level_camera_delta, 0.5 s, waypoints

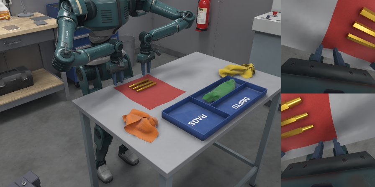R -133 636 1259, 1 100 2, -81 1 -59, 32. L 22 640 1390, 0 100 -1, -66 0 -75, 34. Base. Camera 665, -1 49 87, 100 2 0

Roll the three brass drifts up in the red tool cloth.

R500511499500501500500 L496512501500499500500 B500500500
